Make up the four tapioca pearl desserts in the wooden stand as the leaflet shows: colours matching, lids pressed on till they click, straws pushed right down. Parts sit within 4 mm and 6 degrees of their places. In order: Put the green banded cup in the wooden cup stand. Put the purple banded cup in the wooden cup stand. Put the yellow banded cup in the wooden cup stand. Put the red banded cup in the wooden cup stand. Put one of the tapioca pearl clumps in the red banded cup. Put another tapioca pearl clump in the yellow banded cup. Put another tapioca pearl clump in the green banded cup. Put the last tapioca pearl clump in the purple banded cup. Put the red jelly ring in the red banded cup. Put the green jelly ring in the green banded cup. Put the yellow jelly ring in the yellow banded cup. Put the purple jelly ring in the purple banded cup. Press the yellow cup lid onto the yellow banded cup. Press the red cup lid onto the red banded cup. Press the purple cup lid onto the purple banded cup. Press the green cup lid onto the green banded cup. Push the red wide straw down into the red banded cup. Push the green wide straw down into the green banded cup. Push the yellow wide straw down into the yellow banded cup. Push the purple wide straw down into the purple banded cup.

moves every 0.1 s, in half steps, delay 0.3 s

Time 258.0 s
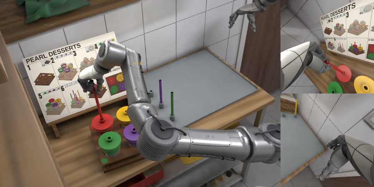C542 R616715596500600500420500560103t509490633i525612635m506613635r489613631e713697561 L440700475501600501598499480000t517461634i517438635m507451568r489454560e501673390

Lt499491498
L501496498t499491497
L500496497t499491497
L498498499t499491497
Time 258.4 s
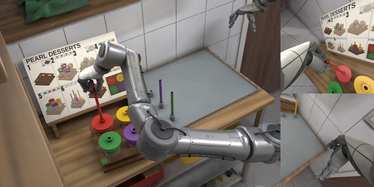C542 R616715596500600500420500560103t509490633i525612635m506613635r489613631e713697561 L440700475501600501598499480000t517461634i517438635m507451568r489454560e501673390

Lt499492497
L501504498t499492497
L504508498t499492497
L504508498t499491498
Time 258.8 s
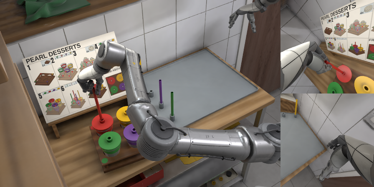C542 R616715596500600500420500560103t509490633i525612635m506613635r489613631e713697561 L439700475501600501598499480000t517461634i517438635m507451568r489454560e501673390

L501504498t499491498
Lt499491498
Lt499491497
Lt499491497
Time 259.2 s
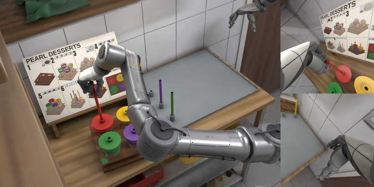C542 R616715596500600500420500560103t509490633i525612635m506613635r489613631e713697561 L439702475501600501598499480000t517461634i517438635m507451568r489454560e500674390

L504506501499500502500t499492497
L508522503498500503500t499492497
L508538506495500504500t499492497e498504506
L506550505493500502500t499491498
L505552504t498491498
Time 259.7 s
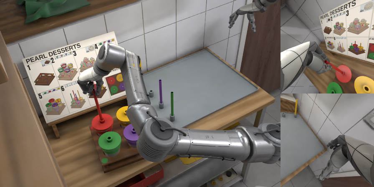C542 R616715596500600500420500560103t509490633i525612635m506613635r489613631e713697561 L440703476500600500598500480000t517461634i517438635m507451568r489454560e500674390

L506554499t498491498
L502546497t498491497
L502536497t498491497
L504524495504500501500t498491497
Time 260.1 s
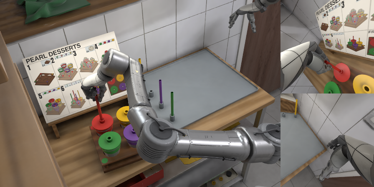C542 R616715596500600500420500560103t509490633i525612635m506613635r489613631e713697561 L440714477499600496598500480000t517461634i517438635m507451568r489454560e500676389

L506516492508500503500t498492497
L507510488512500504500t498492497
L505506486513500502500t498491497
L503502490510500503500t498491497
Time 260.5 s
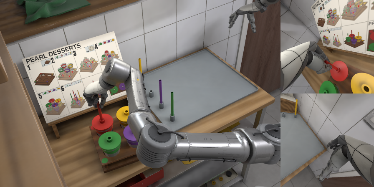C542 R616715596500600500420500560103t509490633i525612635m506613635r489613631e713697561 L441721476498600498598501480000t517461634i517438635m507451568r489454560e500678386

L502502494t498491497
L502502501498500499500t498491497
L501502508491500498500t498492498
L502502511488500499500t498492498
